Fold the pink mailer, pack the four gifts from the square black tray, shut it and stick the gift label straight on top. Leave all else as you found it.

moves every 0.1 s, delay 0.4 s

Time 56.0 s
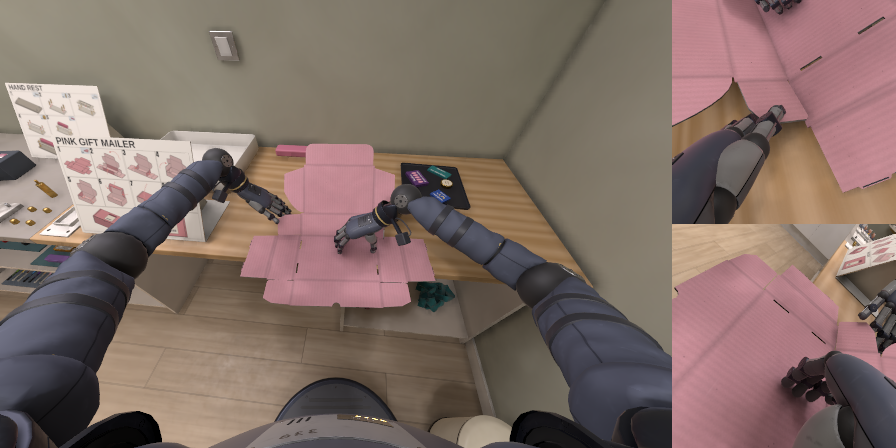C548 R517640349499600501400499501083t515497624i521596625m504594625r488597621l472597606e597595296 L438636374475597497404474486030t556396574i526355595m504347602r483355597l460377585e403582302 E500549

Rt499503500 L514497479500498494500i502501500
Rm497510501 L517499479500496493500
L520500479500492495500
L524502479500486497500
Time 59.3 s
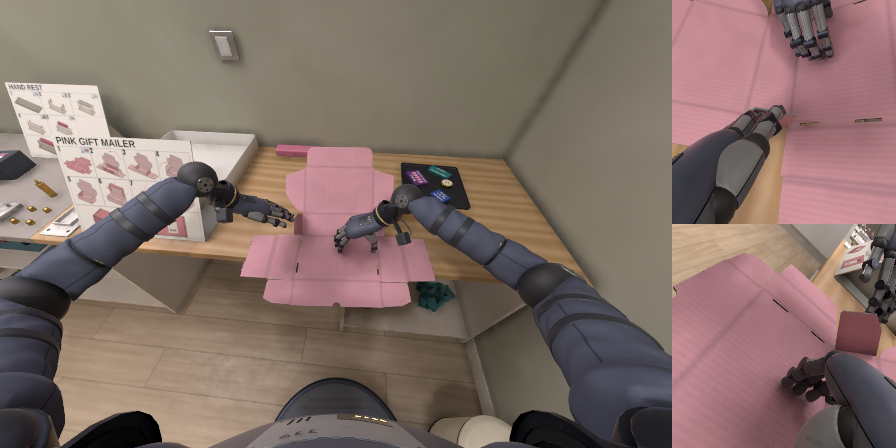C548 R517640349499600501400499502085t515497624i521596625m504597625r488597621l472597606e597595296 L447624351486599491419483444029t556396574i527357596m504347602r483355597l460377585e384583284 E500549

Rt496503500 L467518441505513486500
Rm499503502 L469518441504514487500
R503517500t496504501 L472518444504513488500
L476519446504512488500
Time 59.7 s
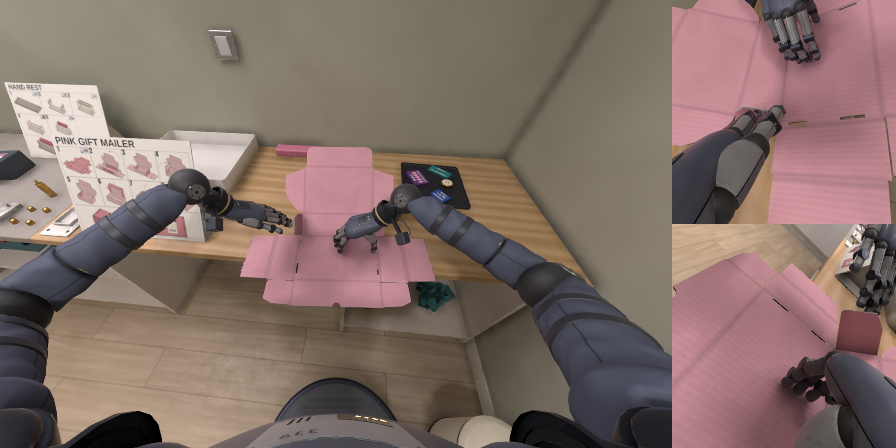C548 R517640349499600501400499502085t516497624i521596625m504597625r488597621l472597606e597595296 L442627341492600495413490451029t556396574i527357596m504347602r483355597l460377585e374581268 E500549

Rt496505501 L483522447504510488500
L492526448504509488500
L505530452503506490500
L515532457501504492500
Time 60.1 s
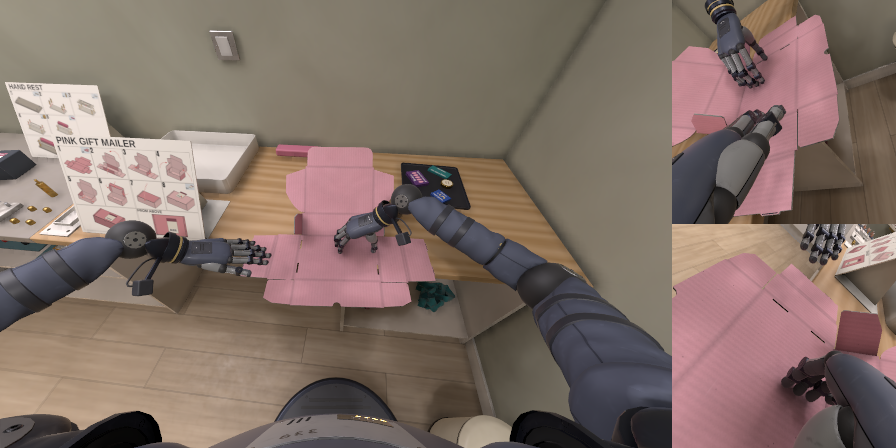C548 R517640349499600501400499502085t515497624i521596625m504597625r488597621l472597606e597595296 L430634316511599503406511469029t556396574i527357596m504347602r483355597l460377585e364563244 E500549

L520534465500503493500
L520535475501502494500
Rt496505500m500503502 L520536489501501493500
L522537502501501492500
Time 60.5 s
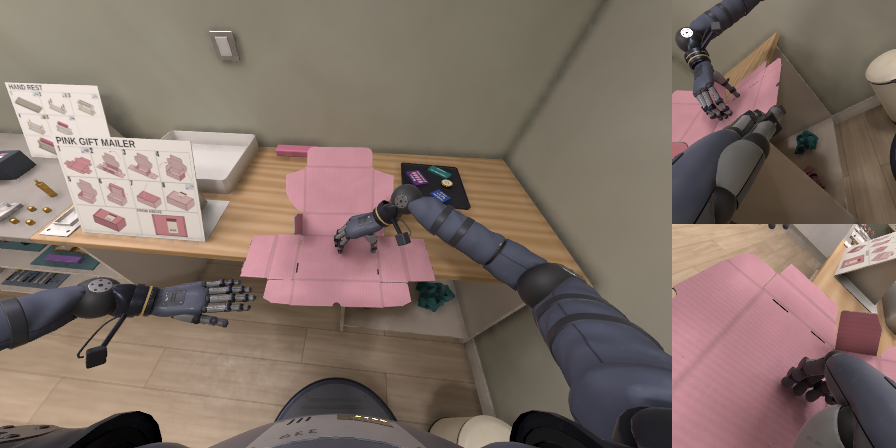C548 R517640349499600502400499502085t515497625i521596625m504597625r488597621l472597606e598595296 L430645294527596506406528480029t556396574i527357596m504347602r483355597l460377585e363554240 E500549

L528533510501500493500
Rm500502501 L535525514500500495500
L545513516
Rt496506500 L554504518
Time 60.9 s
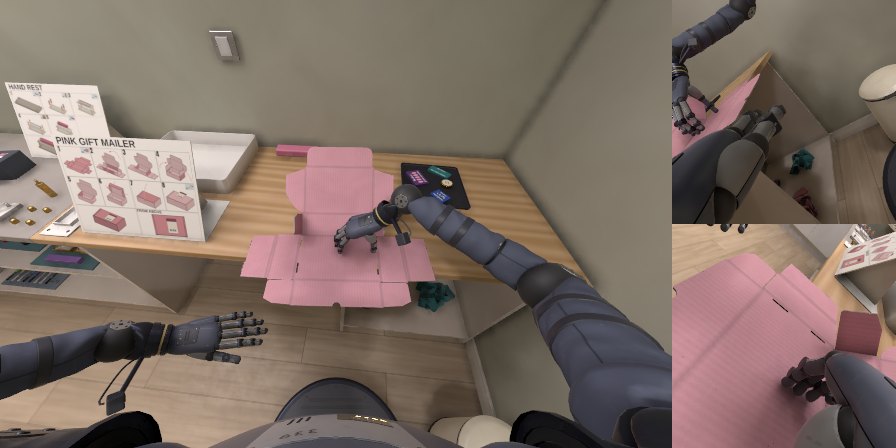C548 R517640349499600502400499502085t515497624i521596625m504597625r488597621l472597606e598595296 L439659285537593507409538483029t556396574i527357596m504347602r483355597l460377585e364570240 E500549

L559498520
L556494519
Rm500501502 L540489514
Rt496506501 L523484509
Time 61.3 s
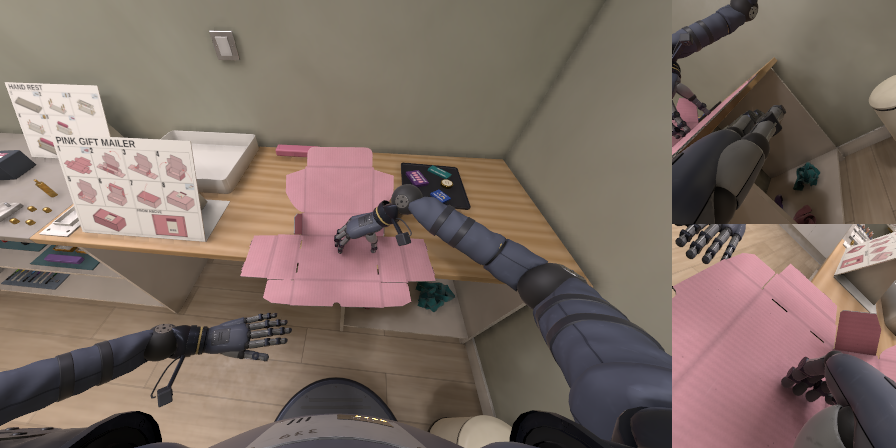C548 R517640349499600502400499502085t515497624i521596625m504597625r488597621l472597606e598595296 L456668290543590507411544484029t556396574i527357596m504347602r483355597l460377585e371588245 E500549

L511476505500499502500
Rm500500502 L507469506499500504500
Rt496507501 L503468510499500506500
L499470513498500508500
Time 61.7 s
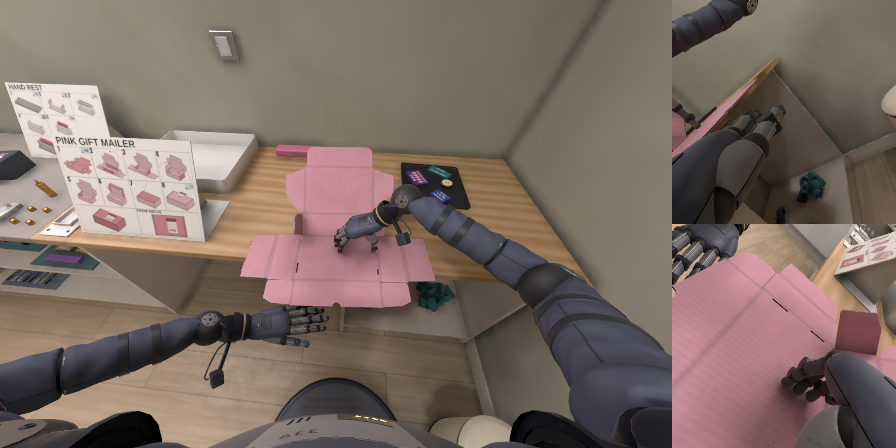C548 R517640349499600502400499502085t515497624i521596625m504597625r488597621l472597606e597595296 L476665296542590507411543484029t556396574i527357596m504347602r483355597l460377585e375593256 E500549

L497473518498501509500
L495476522498500511500
Rt496507501 L496481526498499510500l499498498
L497486529498500508500
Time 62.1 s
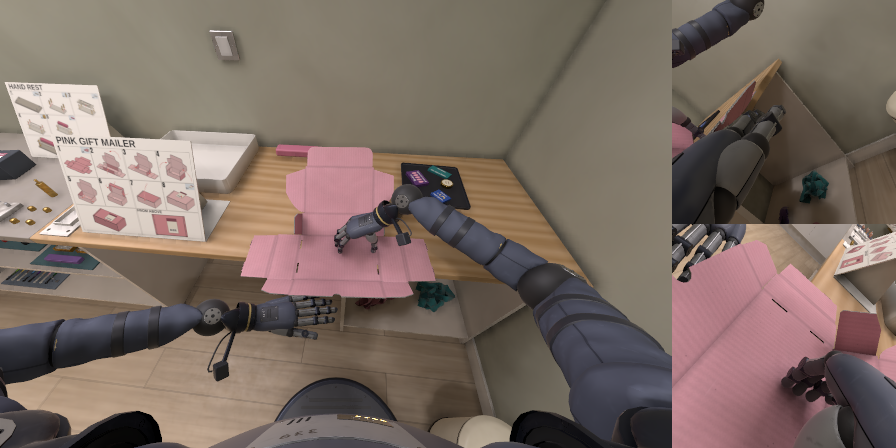C548 R517640349498600502400498502085t515497624i521596625m504597625r488597621l472597606e598595296 L479653298537593507409537483029t556396574i527357596m504347602r483355597l460378586e373579269 E500549

Rm500500501 L499494531499500505500l497498498
L500501531l496498497
Rt496508501 L500507527500499499500l495498496
L500510523
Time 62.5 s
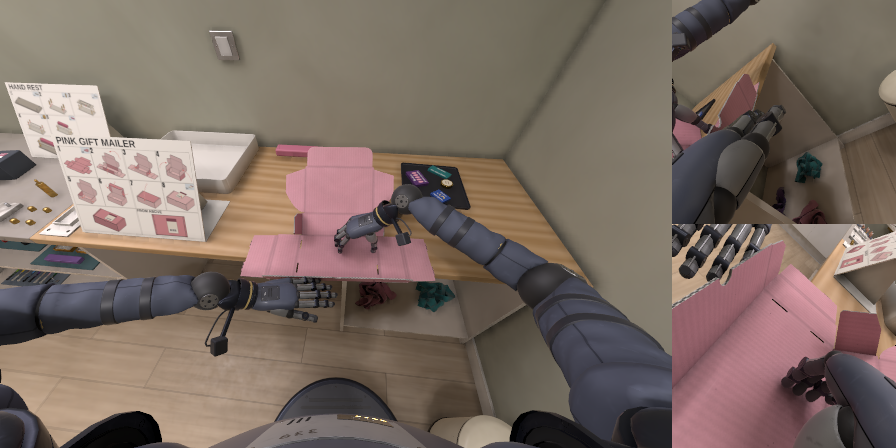C548 R517640349498600502400498502085t515497624i521596625m504597625r488597621l472597606e598595296 L477644306523597504404524482029t556396574i527357596m504347602r483355597l463379588e375573275 E500549

Rm500499501 L501514520500499497500l494498496
L501515517500499495500
Ll493499497
Rt496508500 L499503504l493500499
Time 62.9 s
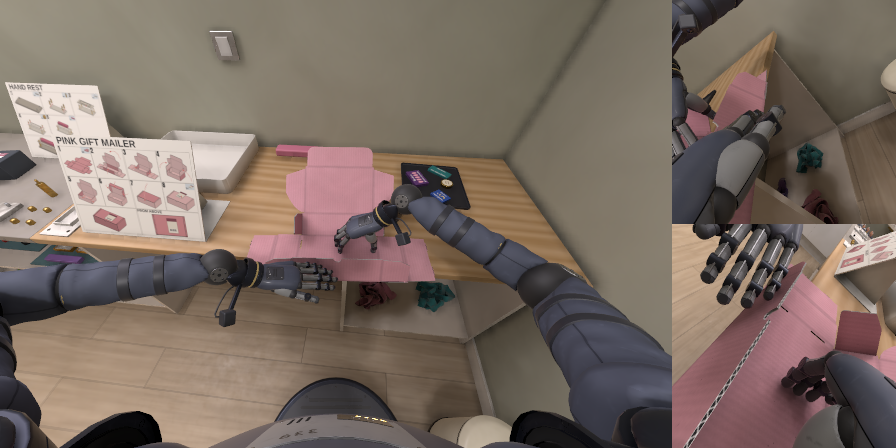C548 R517640349499600502400499502085t515497625i521596625m504597625r488597621l472597606e598595297 L477644315521598505404522483029t556396574i527357596m504347602r483355597l464378586e377574280 E500549

R503517500 L499493495497498503500l493501501
L497486486497498507500l493502502
Rm501498502 L491487480497499508500l495503503
L483494477497499508500l496501500
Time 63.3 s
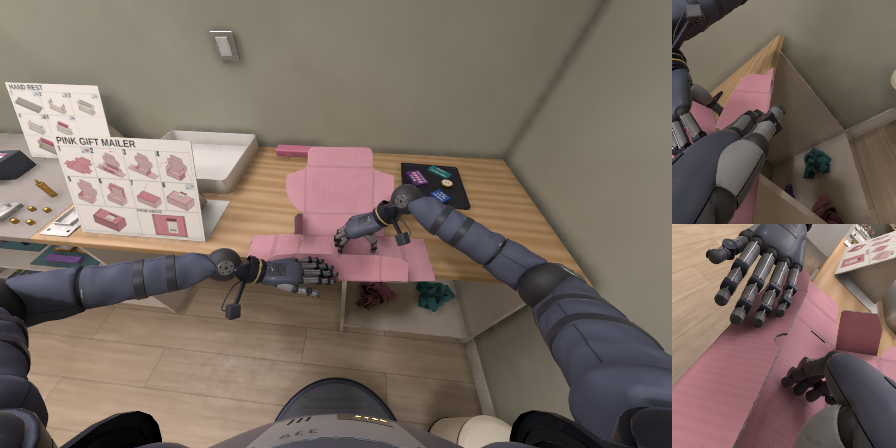C548 R517640349499600502400499502085t515497625i521596625m503597625r488597621l472597606e598595297 L478648319526596506405527484029t556396574i527357596m504347602r483355597l462375581e379577279 E500549

L472500475497499508500l498501500
L465503474497500506500l498500500
L474503482498500504500l499502503
Rm500497502 Ll503501502
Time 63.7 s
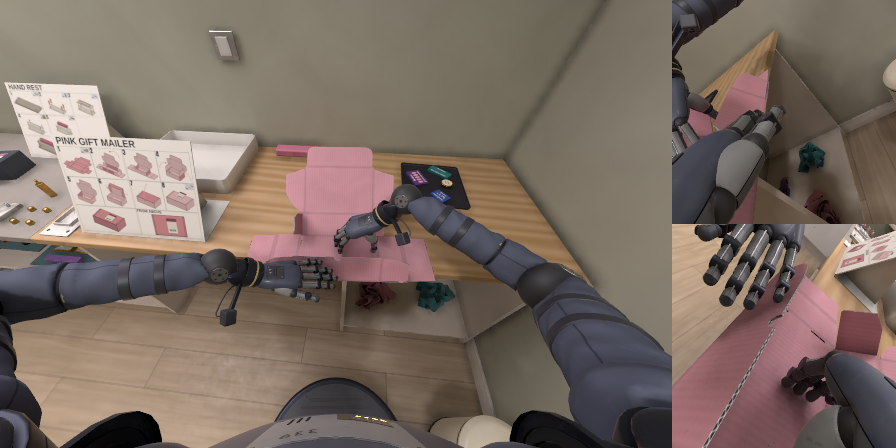C548 R517640349499600502400499502085t515497624i521596625m504597625r488597621l472597606e597595296 L476643313519598505403520483029t556396574i527357596m504347602r483355597l457376583e376572278 E500549

Rt496509501 Ll505501502
hold
L500501503499500500500l503499500
hold
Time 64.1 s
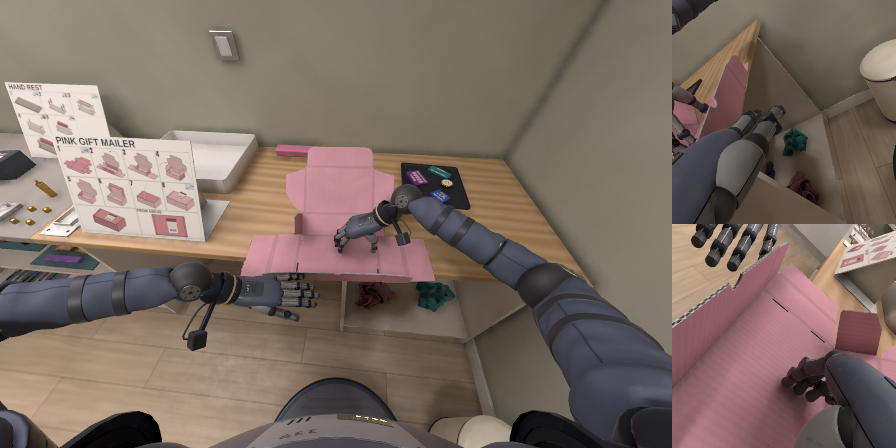C548 R517640349499600502400499502085t515497624i521596625m504597625r488597621l472597606e598595297 L464643302510599503402511482029t556396574i527357596m504347602r483355597l455377584e369567267 E500549

Rt495510501
Rm501497502
L499502502
Rm501496502 L488504500500499499500
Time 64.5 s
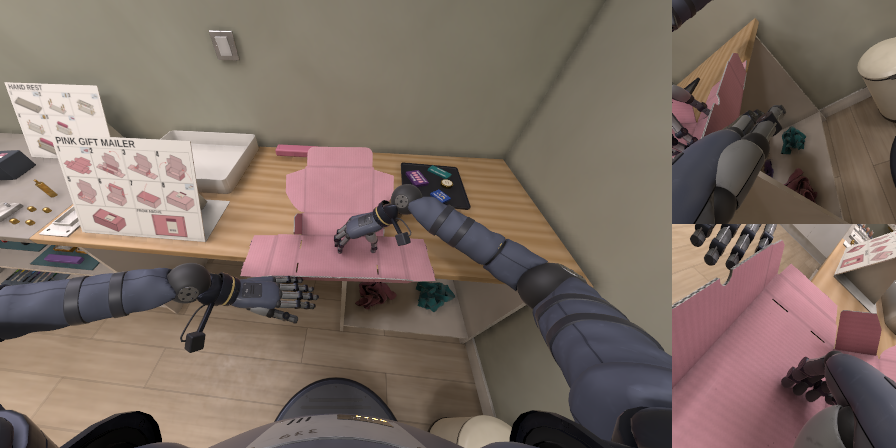C548 R517640349499600502400498502085t515497624i521596625m504597625r488597621l472597606e598595296 L464643302510599502402510482029t556396574i527357596m504347602r483355597l460377585e369567267 E500549

L474506498
Rt495510501 L464507497500498498500
L461508499500498498500
L467505507
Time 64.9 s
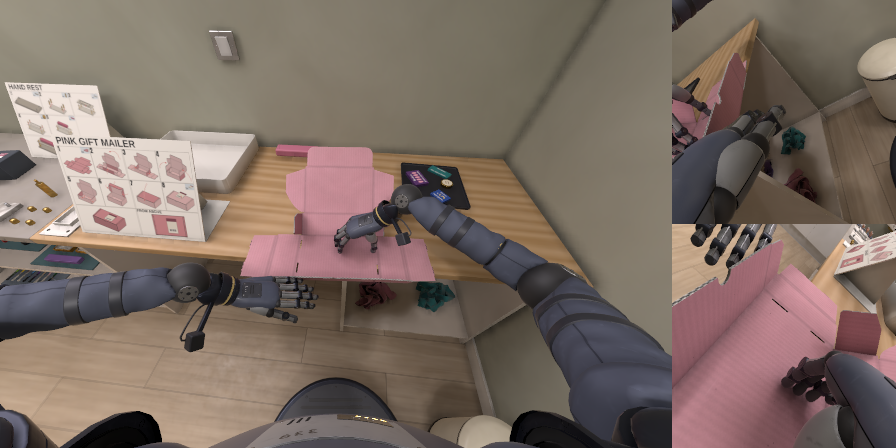C548 R517640349498600501400498502085t515497624i521596625m504597625r488597621l472597606e597595296 L462643302511599503402511482029t556396574i527357596m504347602r483355597l460377585e368567265 E500549

Rt495511501 L478501515499500501500
L485491528498502506500
Rm500496501 L488481539497504511500
L491475544497505515500l499501501
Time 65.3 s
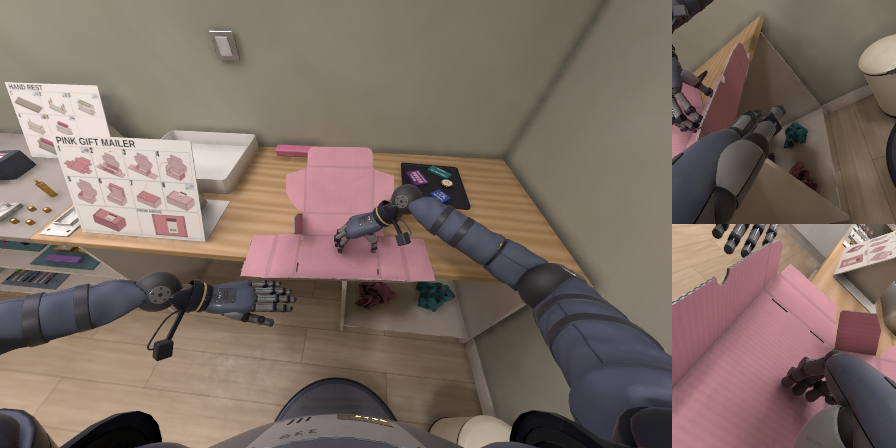C548 R517640349498600502400498502085t515497624i521596625m504597625r488597621l472597606e598595296 L447645301513599504403513479029t556396574i527357596m504347602r483355597l460377585e365562253 E500549

Rm500495501 L494474543497505517500e511493538
L501474540497506518500l498501501e516491545
L508475538498507519500r498499499l500500499
Rt495512501 L516478531499508519500l500499499
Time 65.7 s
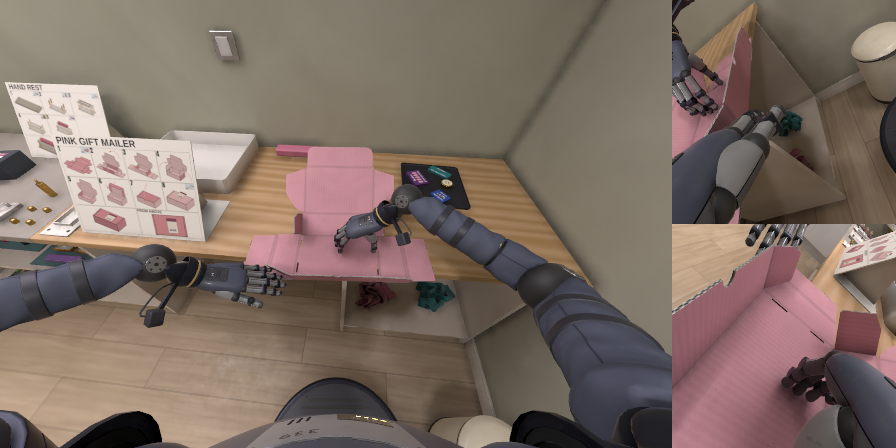C548 R517640349499600502400499502085t515497624i521596625m504597625r488597621l472597606e598595296 L441638314500600500401500484029t556396574i527357596m504347602r483355597l461377586e367562260 E500549

L521480525499507519500
Rm501495502 L526483518500507518500m499498498
L530486512500507518500m499498497
L528490506500506515500
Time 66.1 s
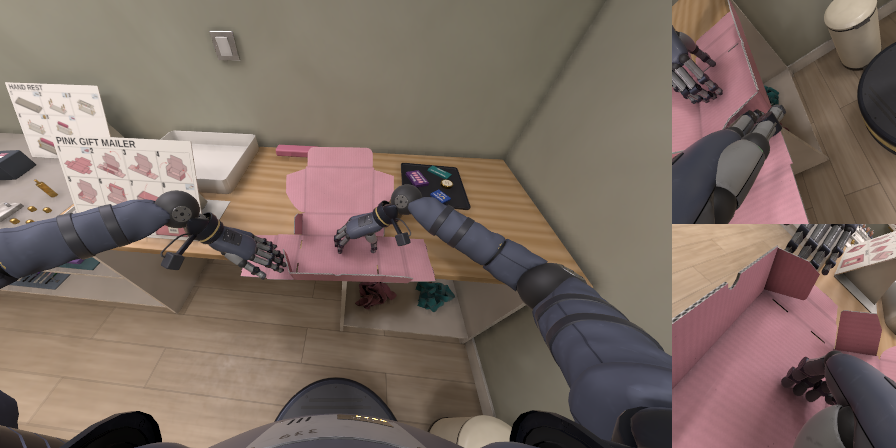C548 R517640349499600502400499502085t515497624i521596625m504597625r488597621l472597606e598595296 L442628328473596499404473495028t556396574i527357596m505348604r482355597l460378586e375559280 E500549

Rt496513501 L524495502500504511500i500500501
L520501496500502507500m500499500
L517505491500501504500i500499499m500500501
L514508487500500502500e509499507
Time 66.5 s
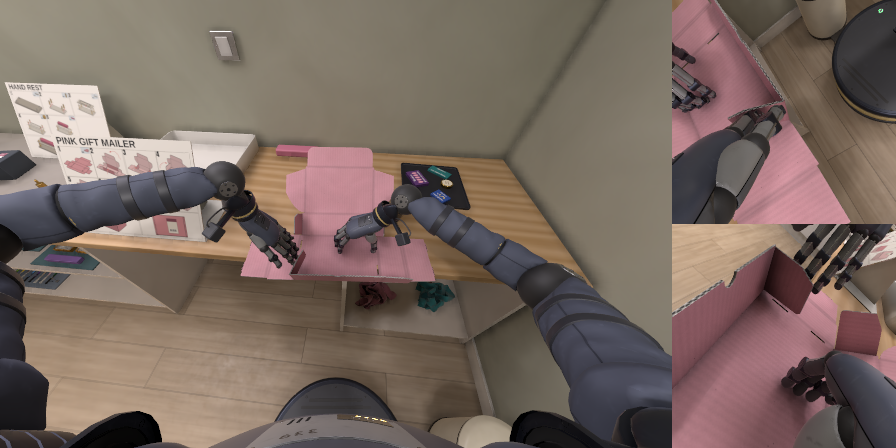C548 R517640349499600502400499502085t515497624i521596625m504597625r488597621l472597606e597595296 L452621333450587502414450504029t556396574i527358598m504347602r482355597l460377585e389554297 E500549

L512509486500500502500m500500499
L506504494i501498497
L499499503499500499500m500498498
Rm500494502 L490491513499500497500i501498498m500499498
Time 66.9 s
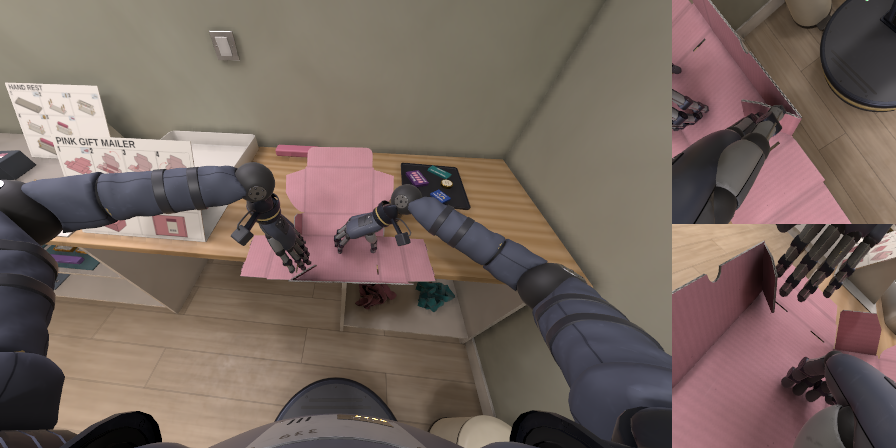C548 R517640349499600502400499502085t515497624i521596625m504597625r488597621l472597606e597595296 L459621330444583504418444505029t556396574i526358599m504346602r482355597l460377585e394554302 E500549

L484484519499500497500i501499500m500498498
Rm500493501 L482479518500499496500i501500500
L483478512500498495500i500501501m501500500
L485479507499498494500i500500499m500501500
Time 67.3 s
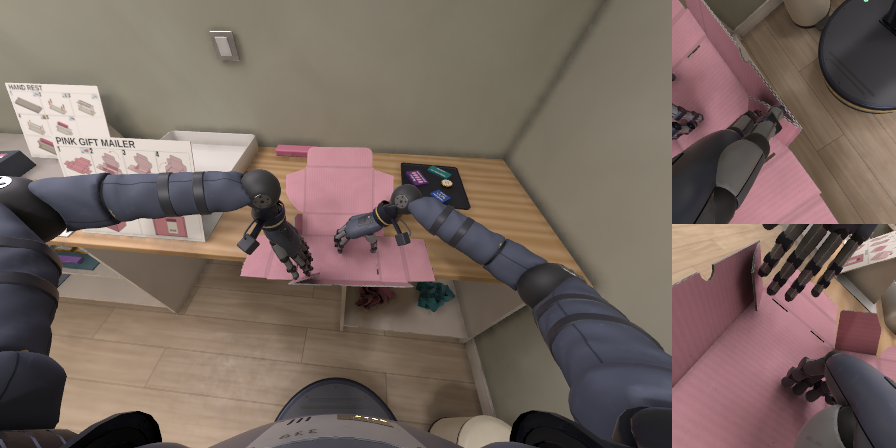C548 R517640349499600502400499502085t515497624i521596625m504597625r488597621l472597606e597595296 L459620328444583504417444505030t556396574i526356596m504347602r482355597l460377585e394553302 E500549

Rt497513501 L487481505499498494500i500499498
Rm501493502 L492488505
L497496504
hold
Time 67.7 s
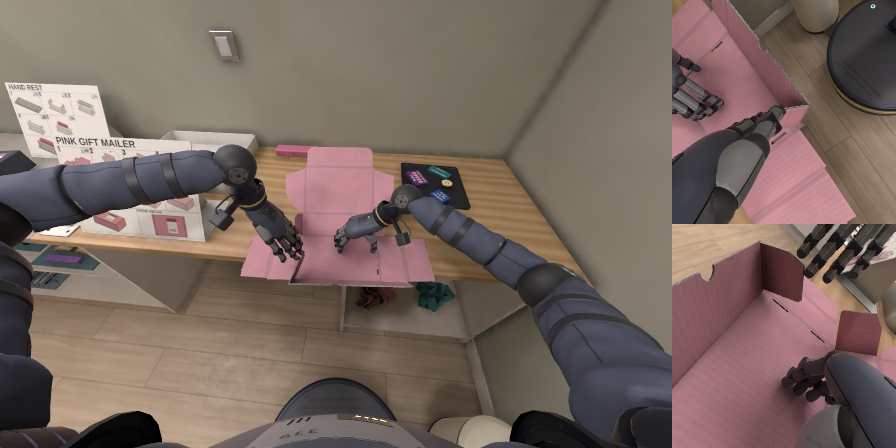C548 R517640349499600502400499502085t515497624i521596625m504597625r488597621l472597606e598595296 L452611333450587502413450504028t556396574i527358599m505347602r482355597l460377585e388550297 E500549

Lm500500501
hold
hold
L482514486500496494500
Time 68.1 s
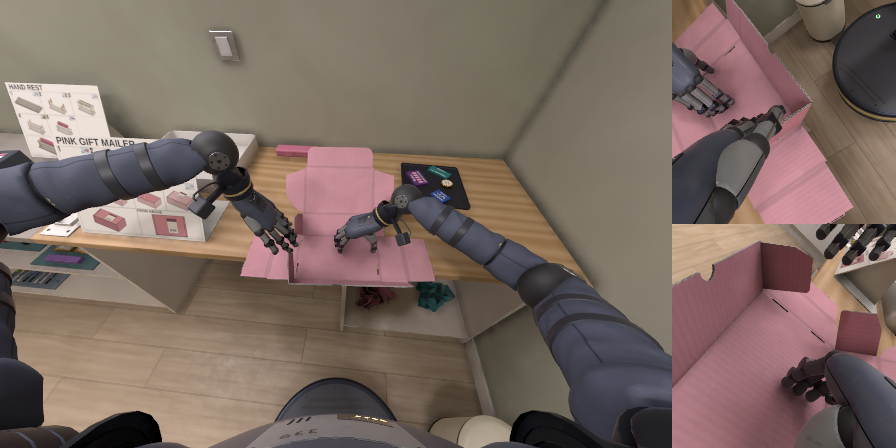C548 R517640349499600502400499502085t515497624i521596625m504597625r488597621l472597606e597595296 L450607333453588502412453503028t556396574i527359600m504347601r482355597l460377585e386550294 E500549

L465526469500492487500
Rm500492501 L456533458500490484500
L458535457501490483500
Rm500492501 L470541461501490482500
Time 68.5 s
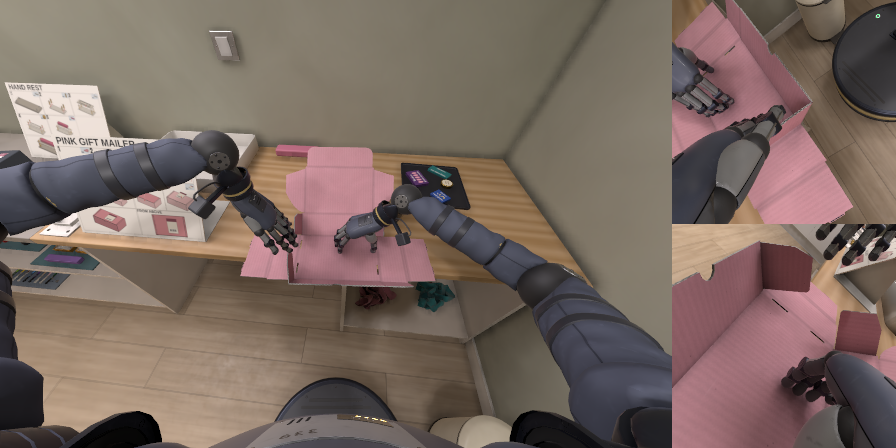C548 R516640349498600501400498502084t516498624i521596625m504597626r488597621l472597606e597595296 L447609331455590501410455501028t556396574i527359600m504347602r482355597l460377585e382551290 E500549

L484546465502490481500
L498552468503491481500
L506557472503492481500
Rt498513501 L509554481503494483500
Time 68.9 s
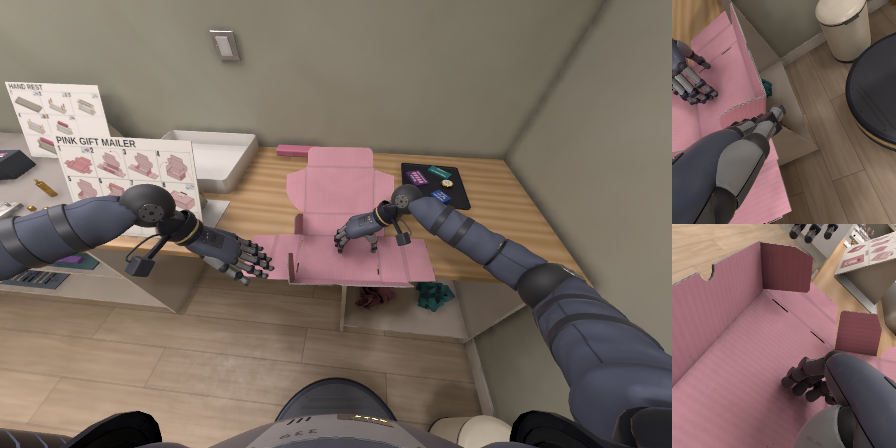C548 R517640349499600502400499502084t515497624i521596625m504596625r488597621l472597606e598595296 L432624313480598498403480486028t556396574i527359600m504347602r482355597l460377585e366557258 E500549

L506549490504495485500
L507547499504496487500
L511546507504496488500
L515537518503497490500
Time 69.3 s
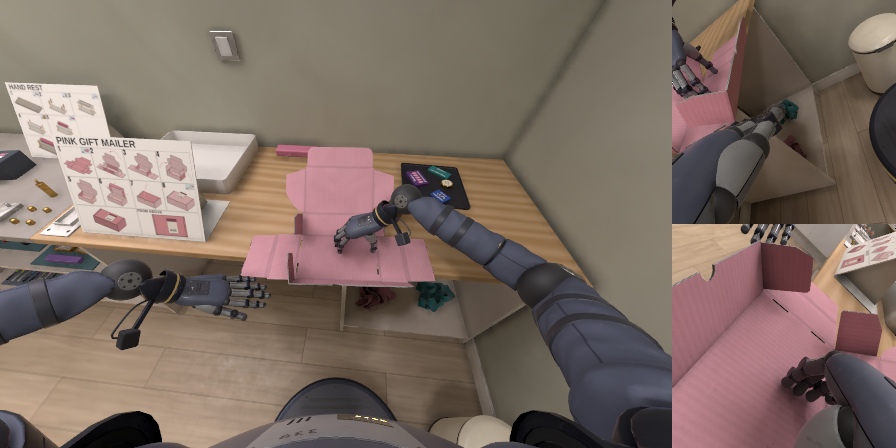C548 R517640349499600502400499502084t515497624i521596625m504596625r488597621l472597606e597595297 L434647300507600502404507474028t556396574i527359600m504347602r482355597l460377585e363559246 E500549

L515520529502499495500e510532515
L513506535501500498500e509523514
Rm501493502 L507500534
L502489528500500501500
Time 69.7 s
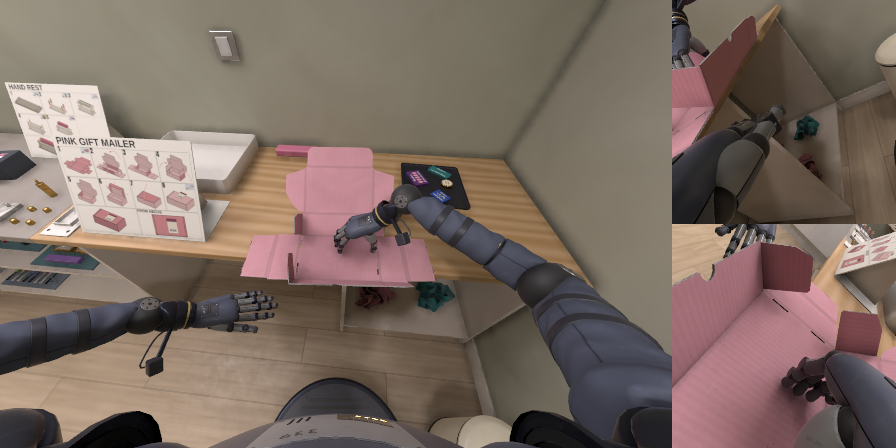C548 R517640349499600502400499502084t515497624i521596625m504596625r488597621l472597606e598595296 L439665302524597507408525469028t556396574i527359600m504347602r482355597l460377585e366570253 E500549

L499472515500500502500
Rt498512501 L499465507499500503500l501503503
L499473509499500504500l500501500
L499481516498500504500l500499499
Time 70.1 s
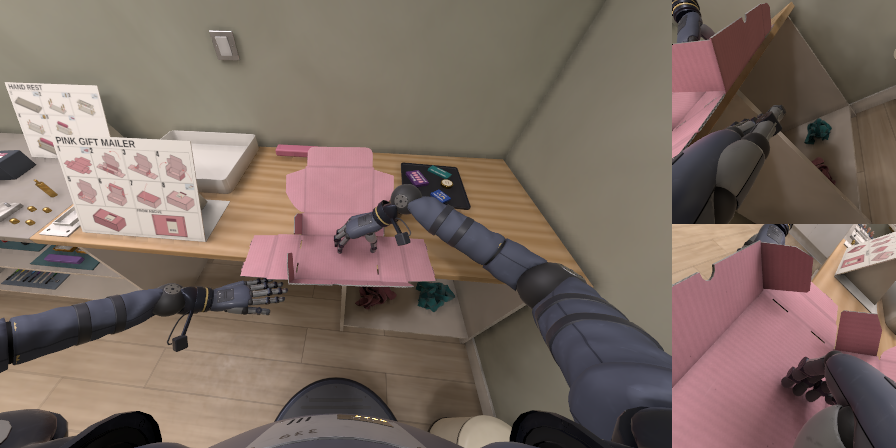C548 R517640349499600502400499502084t515497624i521596625m504596625r488597621l472597606e597595296 L442665315526596508409527470028t556396574i527359600m504347602r482355597l460377585e369576259 E500549

L497484523498501505500m500499498r500499499
Rt498512501 L494480529498502506500m498499498
L492476531497505507500m498498498l500500499
L495474526497506507500m499498497l500499498
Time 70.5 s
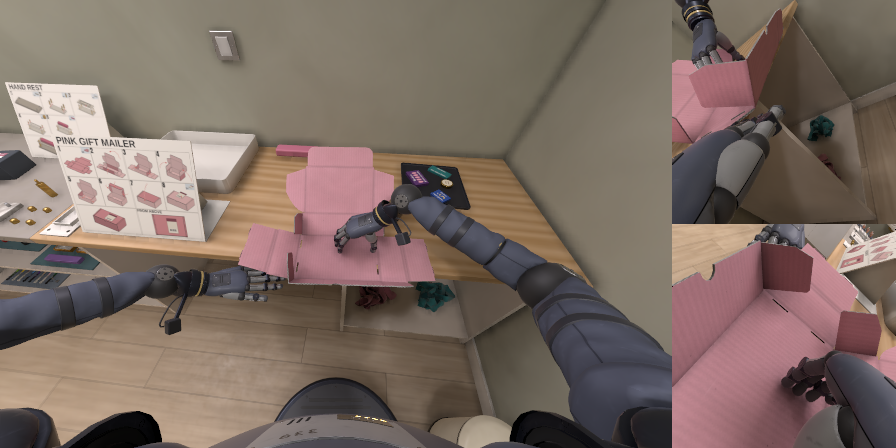C548 R517640349499600502400499502084t515498624i521596625m504596625r488597621l472597606e598595296 L441653318520598507407522470027t556396574i527359600m506348604r482355598l460378586e367569259 E500549

L505477516498505504500m499497496
L514482508500504501500i500498497m499497497l500499498e503492511
L520488504m499495494e503494510
Rm501492501 L521492502500501499500i500497496e503498508
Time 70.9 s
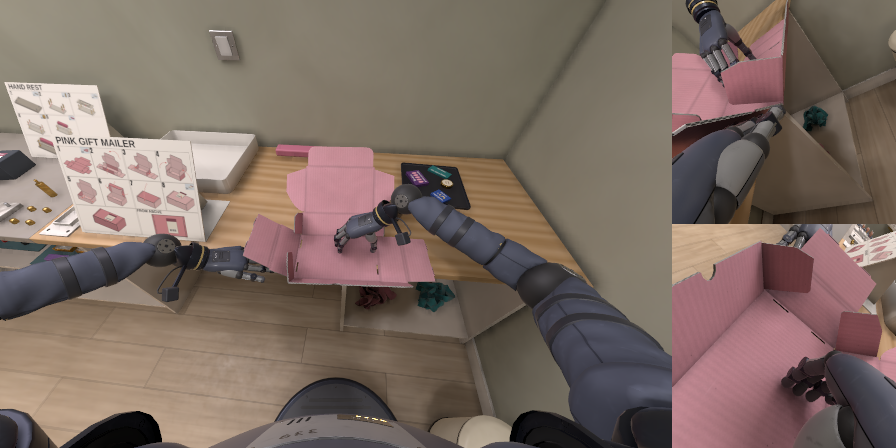C548 R517640349499600502400499502084t516497624i521596625m504596625r488597621l472597606e598595296 L438643329511599503404511475027t556396574i527359600m504350606r482355597l460378586e369566266 E500549

L520496500m500495494l499498498
L512500500m501494492
L496504500i500497497m502493491
L481507500m503494491l500498498
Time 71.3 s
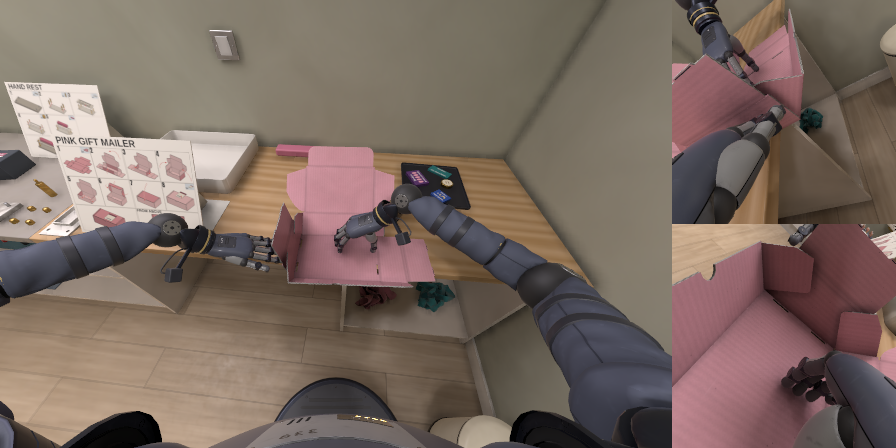C548 R517640349499600502400499502084t516497624i521596625m504596625r488597621l472597606e598595296 L445637331509600503403510478026t556396574i526359601m503350606r482355597l461379587e370564270 E500549

L471509499i500497496m503494492
L467504495500501499500i501498497m503495492
L466494488500503498500i500499499m502495492
L469485484500504497500i500501500m500496494
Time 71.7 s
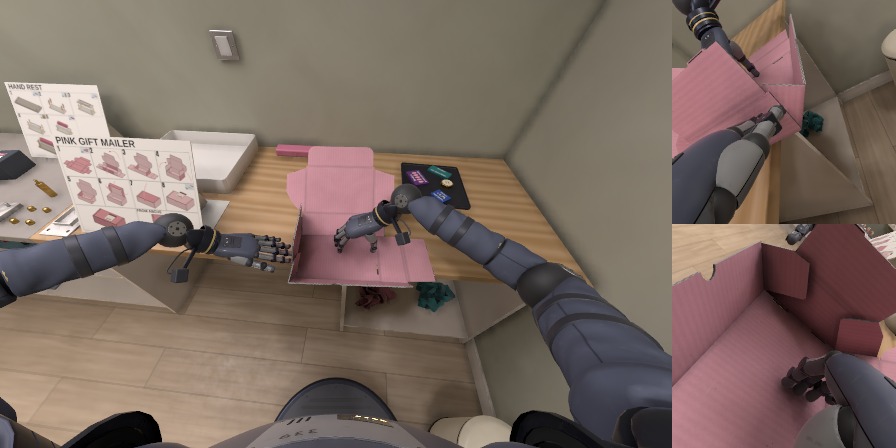C548 R517640349499600502400499502084t516497624i521596625m504596625r488597621l472597606e597595296 L444638330510599503403510478029t556396574i526357598m503347603r482355597l460376585e370564269 E500549

L472480483500505496500i500501501m499499498
L479482488500504496500
L490491495m499499499
hold
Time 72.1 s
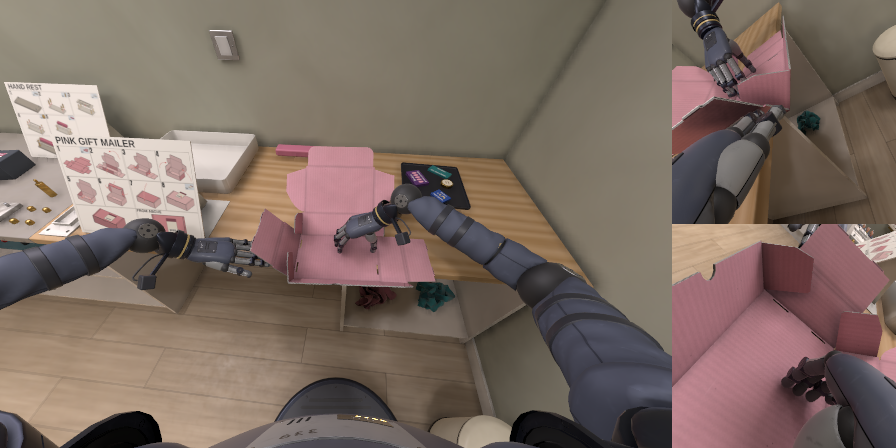C548 R517640349499600502400499502084t516497624i521596625m504596625r488597621l472597606e598595296 L430636325513599503403514482031t556396574i527356596m506345600r482355597l460376585e366562258 E500549

hold
hold
hold
L500501502
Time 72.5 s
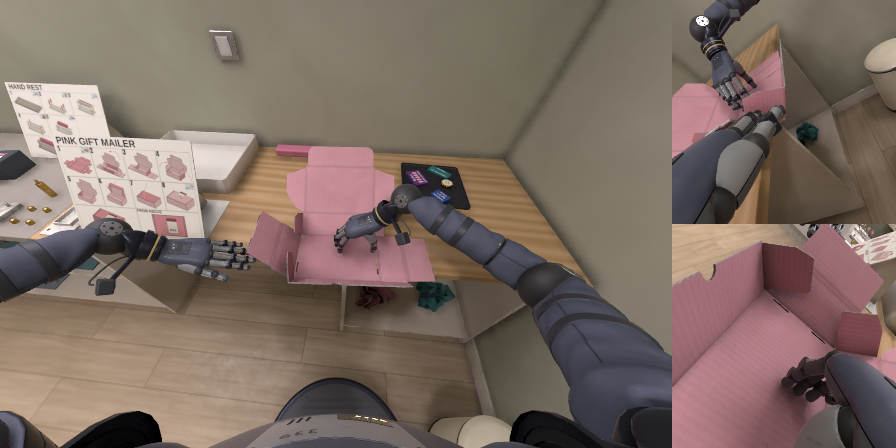C548 R517640349499600502400499502084t516497624i521596625m504596625r488597621l472597606e597595296 L424630321517598503403517485030t556396574i527356597m504345601r482355597l460376585e364559252 E500549

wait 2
L501501502l499499498
Lt509506503i499504505m500502502r500501500
Lt522530519i498512513m500512512r501505505l500499499
L500501502t516559537i496527523m500526520r503515513l503503504
Lt484584545i495529520m500537520r504526519l508511512
Lt446587533m500534513r504531518l509514514
Li498513506m500523506l508514512
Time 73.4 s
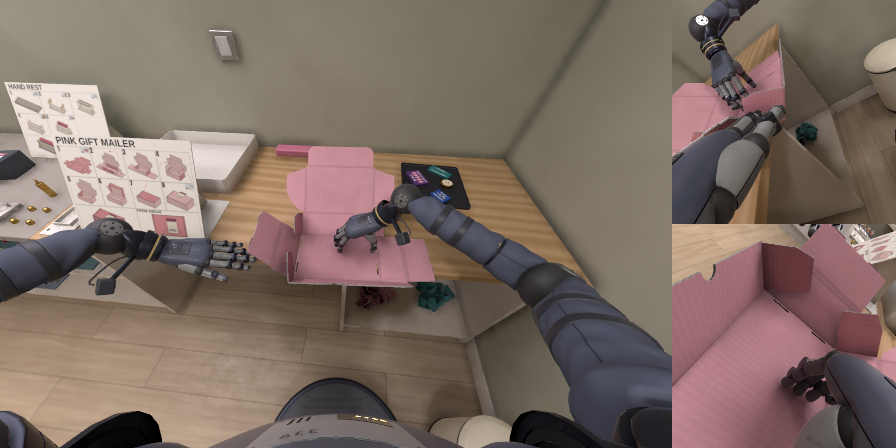C548 R517640349499600502400499502084t516497624i521596625m504596625r488597621l472597606e597595296 L424630321517599503403517485032t560399576i526358599m504346601r482356598l460377586e364559252 E500549

Lt464532500m500511502r501512505
Lt486513497l503505503
Lt492506498i500502501
Lr500501500l502502501
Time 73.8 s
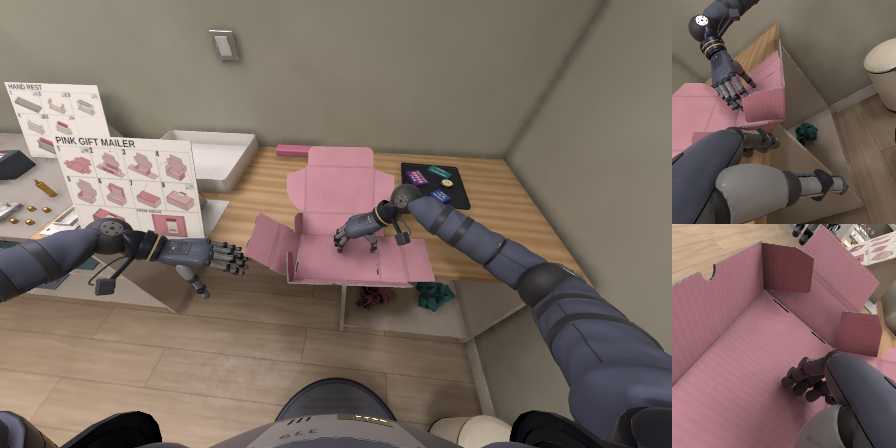C548 R517640349499600502400499502084t516497624i521596625m504596625r488597621l472597606e597595296 L424630321517599503403517485079t553479623i521387621m504383623r486381617l467386595e364559252 E500549

Rm501492502
L500500500t499497501i500506501m500504500r500504500l500502502
R504517500 L499497488t500489501i500516501m500512500r500512500l500507504
R504517501 L498492474t500489501i500515501m500512500r500512500
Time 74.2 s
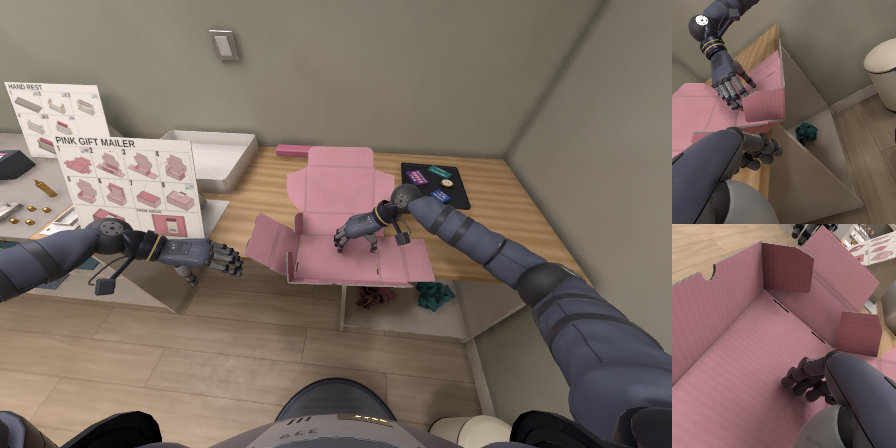C548 R517640349499600502400499502084t516497624i521596625m504596625r488597621l472597606e597595296 L424630321517599503403517485096t516512623i521394624m504393625r487393622l472396602e364559252 E500549

R504517503 L500489469t500487500i500512500m500512500r500512500l500506503
R504517504 L505487472t500490500m500506500r500505500l500507503
R504517506 L520486483498495503500t500494500m500505500r500505500l500507503
R504517507m499492501 L536485495496489506500m499500500r500504500
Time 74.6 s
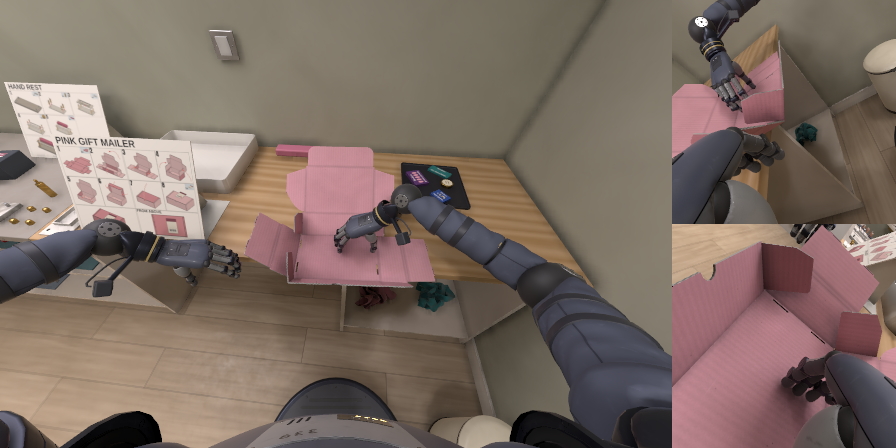C548 R517640349498600502400498502084t516497624i521596625m505596625r488597621l472597606e597595296 L424629317517599503403517485087t515505625i521406625m504401625r487401622l472401605e363557246 E500549

Rt494513501 L546486504496485507500t500494500i500503500m500502500
R504517506 L548489509496484507500t500499500i501500500m500503500r500502500
L547490512495483507500t500496500i500502500m500502500
Rt492512501 L546491514496482507500t500502500i500499500m500502500e508510548
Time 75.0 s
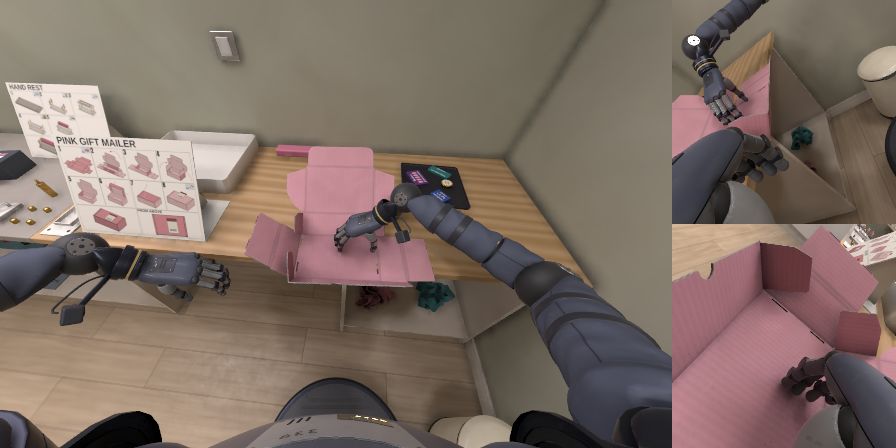C548 R517640351498600501400498501084t519497624i521596625m507596625r488597621l472597606e596595298 L429623306513599503403514480067t515494624i521413625m504410625r487410622l472409609e363554240 E500549

R504517505t491512501m497494501 L546492515496481507500i500499500
L547493516496479507500e522515564
Rt490512501m496495502 L552494520497475506500e536523573
L555499523498471504500
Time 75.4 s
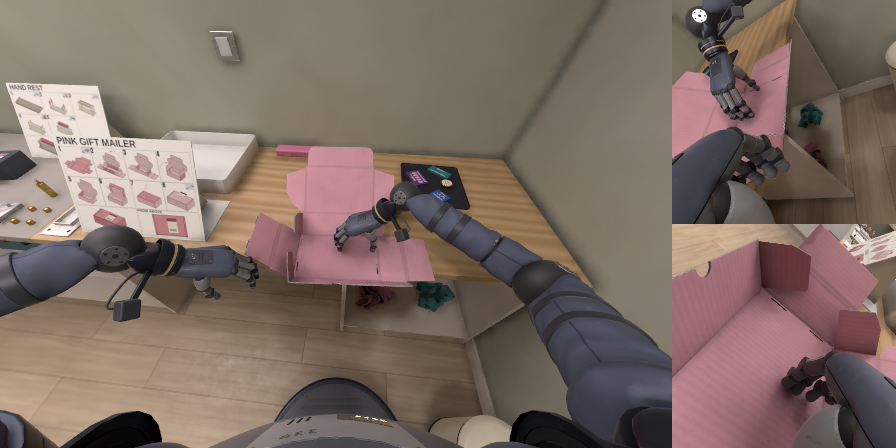C548 R517640351499600501400499501083t519498625i521596625m507595625r488597621l472597606e596595298 L449618308502600498410501457062t515491624i521415625m504412625r487413622l472411609e365558256 E500549

Rt490511500m496496502 L550517525500467502500
Rm495496502 L541536525501466500500
Rt490509500m495497501 L532550524502468499500
L524552522502472499500
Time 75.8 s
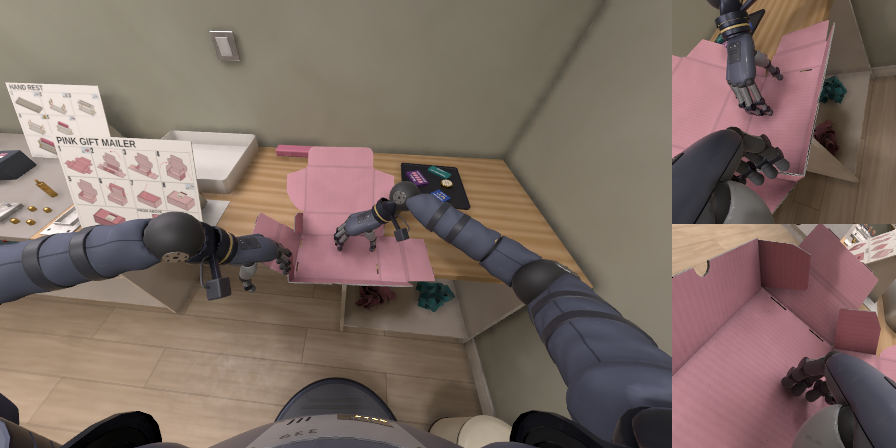C548 R517640352499600501400499501081t518499625i521596625m506594625r488597621l472597606e596595298 L470614314494600493429491431064t515493624i521414625m504413625r487413622l472411609e380566286 E500549

Rt491508500 L514535519500482500500
Rt491508500m497498501 L506514518499492500500e512505506
Rt491507500m498499502 L501501518497498500500
Rm499500502 L500496517495500501500t500499500
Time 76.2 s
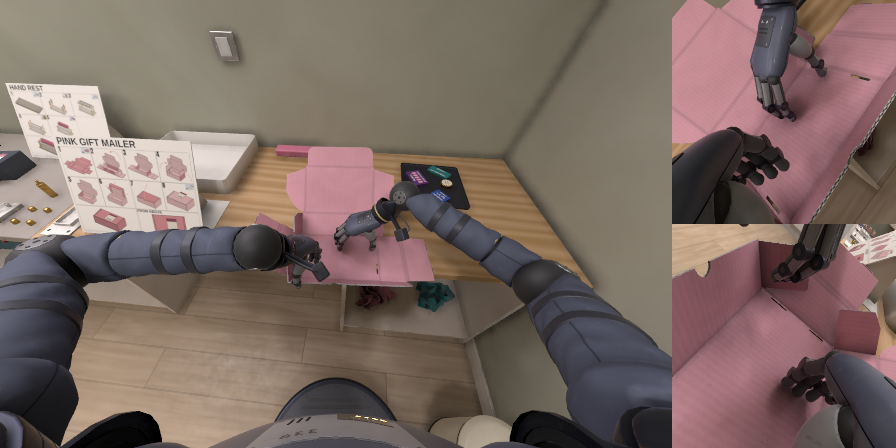C548 R517640351499600501400499501080t517500625i521596625m503594625r488597621l472597606e596595298 L486629323497600493468493406064t515493624i521414625m504413625r487413622l472411609e400583300 E500549

Rt493506500 L500496517492500502500
Rt494506500m500501502 L500499517489500503500
Rt494505500m500502501 L500502516486500503500t499498500
Rt495504500m501502501 L500504514485500503500
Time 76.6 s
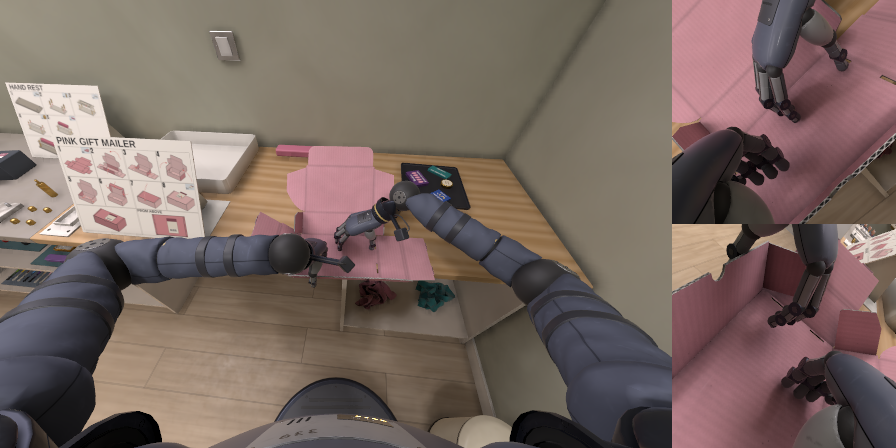C548 R517640352499600501400499502080t514500625i521596625m502593625r488597621l472597606e596595298 L489634329498600490479490403065t515494624i521414625m504413625r487413622l472411609e404583302 E500549

Rm501502501 L500507511484500503500
Rm501503501 L501510509484500504500
Rt495503499 L501510507484500503500
Rm501503501 L500510505485500503500t500493501
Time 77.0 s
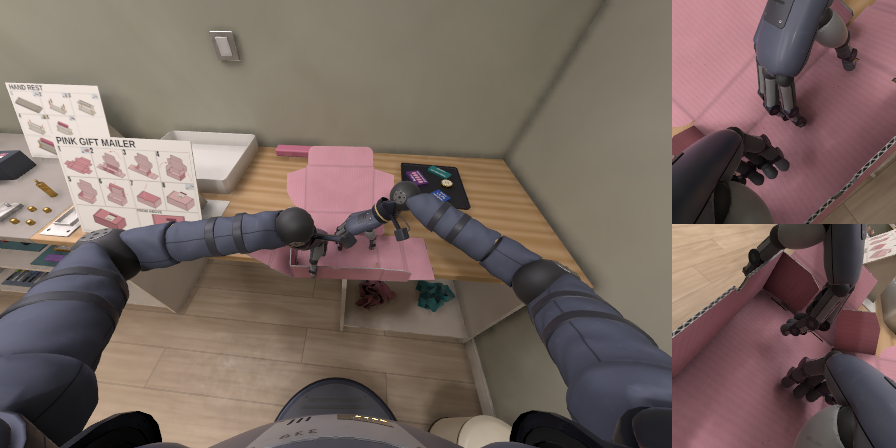C548 R517640352499600501400499502080t514501625i521596625m502594625r488597621l472597606e596595298 L489633334494596474480473406065t515494624i521414625m504413625r487413622l472411609e408580306 E500549

Rt496502499m501503501 L500511505487500503500t500491501
Rt496502500m501504501 L500511504490499503500t500489501
Rt497502501m502504502 L499511503493499502500t500489501i500503500m500501500r500507500l500507500
Lt501483501i500505500m500502500
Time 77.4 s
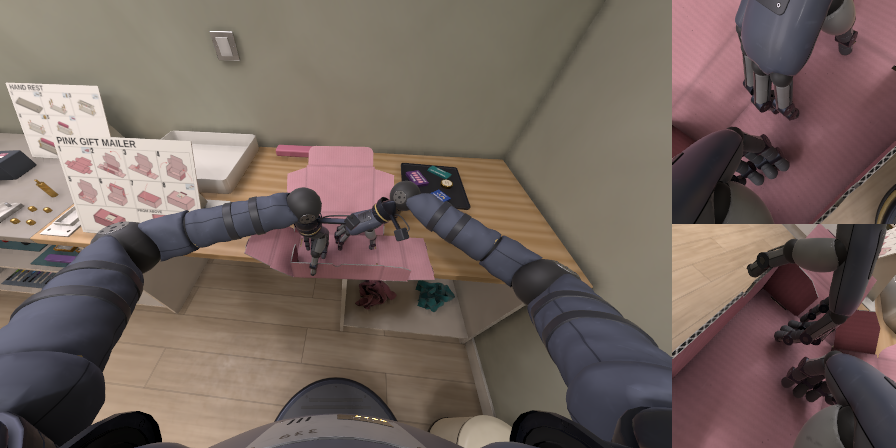C548 R517640353499600502400499502080t514501624i521596625m503595625r488597621l472597606e596595298 L489635335490587452481451415070t515499624i521414625m504413625r487413622l472411609e414581309 E500549

Rm502505501 Lt501477500i500507500m500503500
Rm502505501 Lt501479500
R503514501t497498500i500504500m502510501r500504500l500503499 Lt501485501i500500501m500499501
R503501501t498490498i500512498m503520499r500512499l500509495 Lt500490501i500496500m500497501
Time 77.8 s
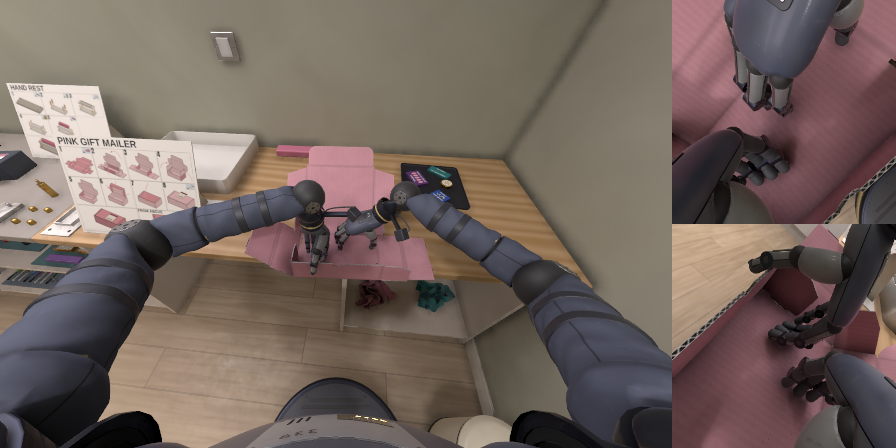C548 R517640353499600502400499503080t515501624i521596625m503595625r488597621l472597606e596595299 L489635335489582445483443419069t515501624i521418625m504416624r487416622l473415610e416581310 E500549

R502484501t499485495i500514496m503524496r500515497l500512493 Lt500492501i500495500
R499467501t502485496m502520494 Lt500493501m500496501
R500457502499500500500t502490497m499502497l500504497 Lt500493501i500496500
R503462502498502500500t501494499m498495500l500501499e505481508 Lt500494501m500495501
